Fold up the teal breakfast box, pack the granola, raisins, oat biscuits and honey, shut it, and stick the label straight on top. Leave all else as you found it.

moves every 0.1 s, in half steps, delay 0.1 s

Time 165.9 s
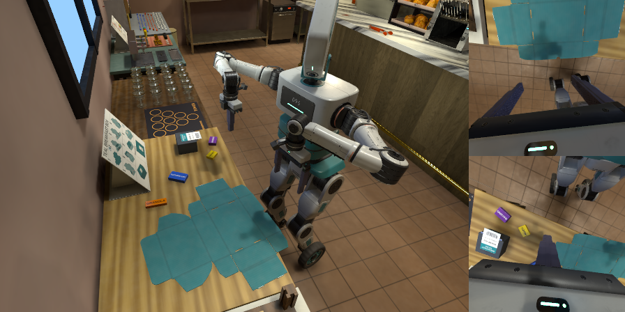C539 R498695532500600500555500417000e487637609 L558695443500600500445500583128e617639402

B496500578
B496500577
B496500575
B496500571
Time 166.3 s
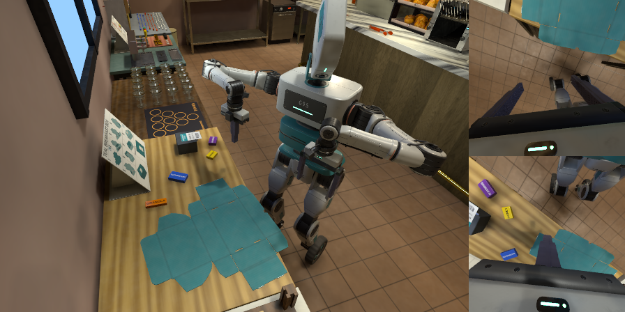C539 R504695509500600500574500432000e474637581 L583695437500600500426500568128e650639411

B496499566
B497499559
B497500551
R498500501 B498500543
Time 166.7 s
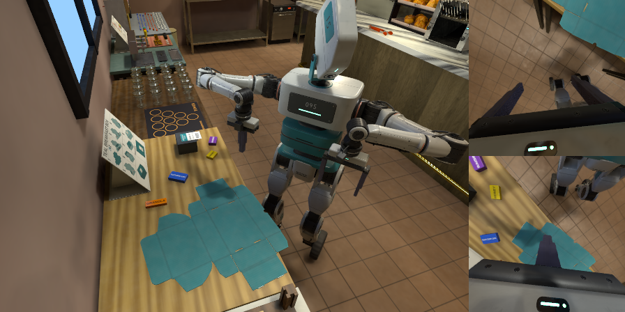C539 R512695492500600500585500448000e469637555 L604695436500600500415500552128e675639424

B498500534
L498500501 B499500525
R498500501 B499500514
R499500503 L497500499 B502500505
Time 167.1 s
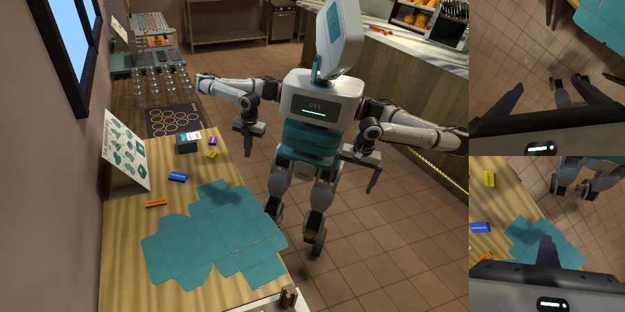C539 R517695484500600500590500456000e469637541 L614695437500600500410500544128e688639434

B511500501
B526500501
R497502495502500499500 B541500503
B551500504
